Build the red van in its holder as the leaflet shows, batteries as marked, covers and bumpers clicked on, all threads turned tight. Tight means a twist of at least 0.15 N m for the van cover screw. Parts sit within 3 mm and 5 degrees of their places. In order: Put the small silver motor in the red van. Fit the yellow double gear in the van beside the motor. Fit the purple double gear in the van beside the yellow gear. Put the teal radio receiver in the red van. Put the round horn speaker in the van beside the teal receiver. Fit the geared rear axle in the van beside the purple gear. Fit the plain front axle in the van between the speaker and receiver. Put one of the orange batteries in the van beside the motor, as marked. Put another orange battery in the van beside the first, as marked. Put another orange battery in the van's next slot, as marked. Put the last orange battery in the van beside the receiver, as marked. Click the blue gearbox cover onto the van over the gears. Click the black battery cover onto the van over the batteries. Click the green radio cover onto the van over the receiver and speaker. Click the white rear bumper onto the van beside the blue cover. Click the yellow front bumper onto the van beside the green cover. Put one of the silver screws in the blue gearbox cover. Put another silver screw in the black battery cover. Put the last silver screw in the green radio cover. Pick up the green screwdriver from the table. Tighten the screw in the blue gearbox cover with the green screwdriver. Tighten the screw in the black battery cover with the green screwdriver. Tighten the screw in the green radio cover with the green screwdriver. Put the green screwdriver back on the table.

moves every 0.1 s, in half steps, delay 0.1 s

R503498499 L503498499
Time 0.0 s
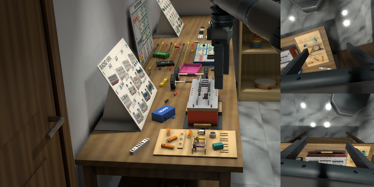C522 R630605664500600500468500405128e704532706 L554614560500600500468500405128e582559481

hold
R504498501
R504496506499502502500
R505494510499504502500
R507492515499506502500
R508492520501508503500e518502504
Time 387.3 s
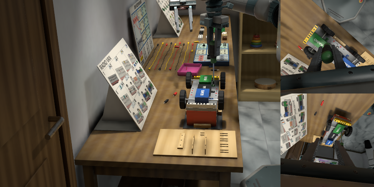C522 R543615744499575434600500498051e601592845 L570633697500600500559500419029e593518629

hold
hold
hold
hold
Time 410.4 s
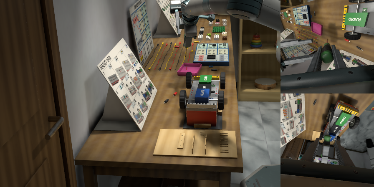C522 R543615722499575434600500498051e588590834 L543619711500570571499571430030e577557586

R500542453e475512476
R503540458e481512482
R504532467
R503520482
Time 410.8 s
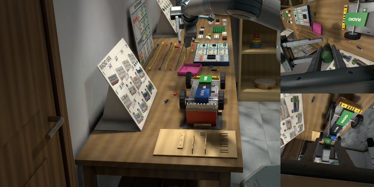C522 R542622715499575434600499497051e585592831 L543620710500570571499571430030e577557586

hold
hold
R503498499
R503498499500500500460
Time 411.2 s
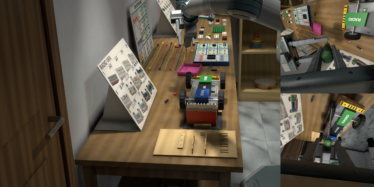C522 R542624713499575434600499497051e584592830 L543619711500570571499571430030e577557586

R503498499500500500460
R503498499500500500470
hold
hold
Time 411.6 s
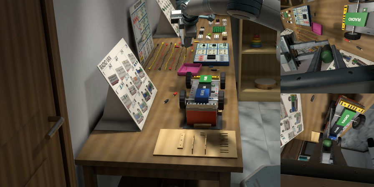C522 R543624713499575434600499497027e584593830 L543619711500570571499571430030e577557586

hold
L503498499500500500524
hold
hold
hold
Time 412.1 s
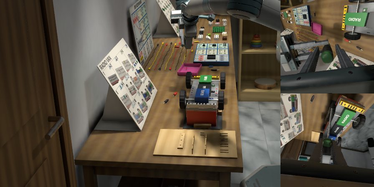C522 R542624713499575434600498497027e584593830 L543619710500570571499571430054e577557586

L503492492
L503480480
L502458460
R503496499 L502436437
L502420420e547492443
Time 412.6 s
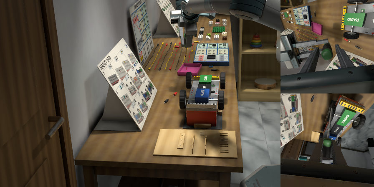C522 R542624713499575434600498497027e584593830 L543615707500570571499571430054e579557583

L504412410e552492440
R496504511504502501500 L505416417
R482516532508502501500 L504430431
R465530560515504499500 L503452452
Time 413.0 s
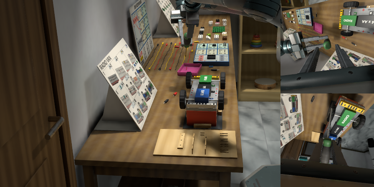C522 R542624713499575434600499497027e584592830 L543603693500570571499571430054e588555573

R450544582522506499500 L503474475
R440554597526508499500
R435558606528508500500e506500507
R436558609529508498500e503498503
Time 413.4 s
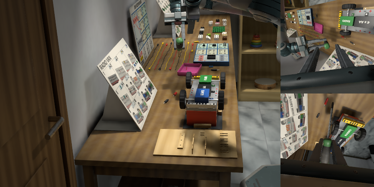C522 R533633727498583444600499493027e585593832 L543597687500570571499571430054e591555569

R436558609530508500500e500498500
R437560607530510500500e497500497
R435562606530508498500e491502490
R435562606529508498500e488502487
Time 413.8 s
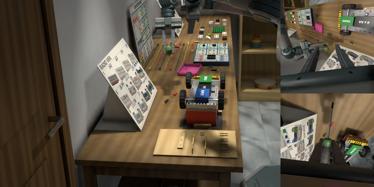C522 R522643746496591458599499488027e586593832 L543597687500570571499571430054e591555569

R438562605529508498500
R438564605529508498500 L503498499
R440566604529508498500
R438568603529508498500
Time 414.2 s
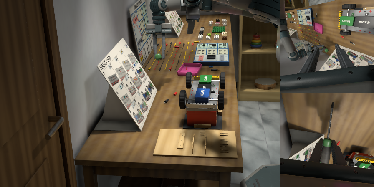C522 R511655765497596474599498484027e584594831 L543597687500570571499571430054e591555569

R439570601529508498500
R442574600527508497500
R444578594526508499500e466522460
R449584586524506498500e467526458
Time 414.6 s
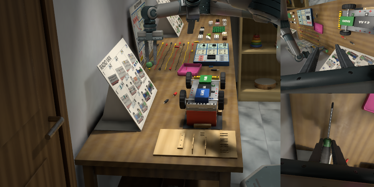C522 R501667782499599489598498479027e580598826 L543597687500570571499571430054e591555569

R459590570520504499500e470532459
R471586549515504499500
R484574526
R494550511
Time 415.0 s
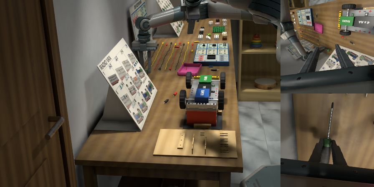C522 R494683794501600500597499476027e575603820 L543597687500570571499571430054e591556569

R499526502
hold
R503500499
hold
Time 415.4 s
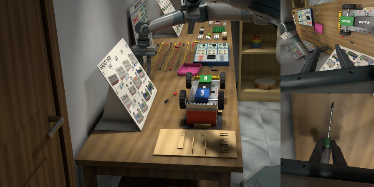C522 R493688795500600501597500476027e574606819 L543597687500570571499571430054e591556569

hold
R503498499
R503502499
R501506496499498502500
R501508496
R503508497
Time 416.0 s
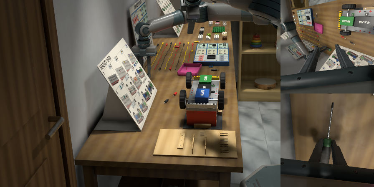C522 R493689795500600501597500476027e574607819 L543597687500570571499571430054e591556569

R503506499
R503506499
R501506498
R503508499
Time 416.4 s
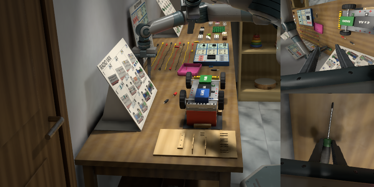C522 R494690794500600500597500477027e575607819 L543597687500570571499571430054e591556569

R503498499
hold
hold
hold
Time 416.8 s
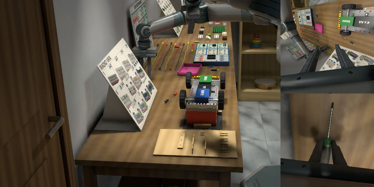C522 R494690794499600500597501477027e575608819 L543597687500570571499571430054e591556569

hold
hold
R501498498500500500519
hold
hold
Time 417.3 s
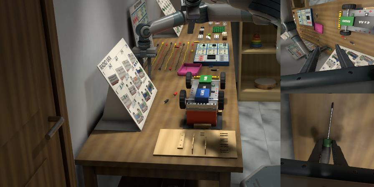C522 R493690794499600500597501477044e575608819 L543597687500570571499571430054e591556569

hold
R504492501
R504476501
R502452501
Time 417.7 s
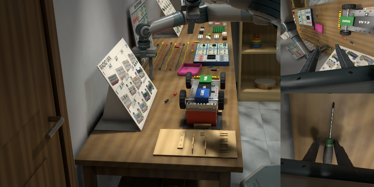C522 R493690794500600500597500477046e575608819 L543597687500570571499571430054e591556569

R503420499
R503396497
R503380497e496440494
R503372499
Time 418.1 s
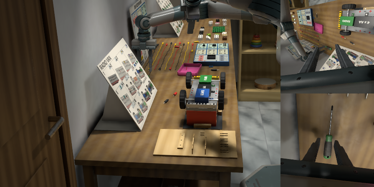C522 R493676794499600500597501477046e575602820 L543597687500570571499571430054e591556569

R503376499
R503386499
R503412499
R503438499
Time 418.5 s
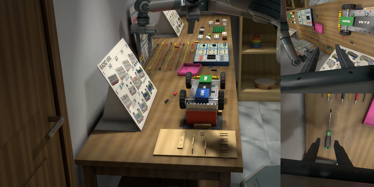C522 R493656794499600500597501477046e576592820 L543597687500570571499571430054e591556569

R503466499
hold
hold
hold
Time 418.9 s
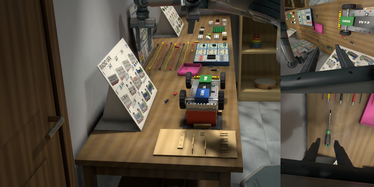C522 R494650794500600500597501477046e576589819 L543597687500570571499571430054e591556569

hold
hold
R502496501
hold
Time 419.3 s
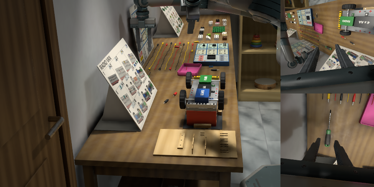C522 R493650794500600500597501477046e576589819 L543597687500570571499571430054e591556569

hold
hold
hold
hold
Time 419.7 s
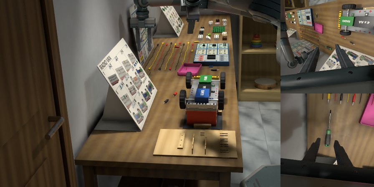C522 R493650794500600500597501477046e576588819 L543597687500570571499571430054e591556569

done
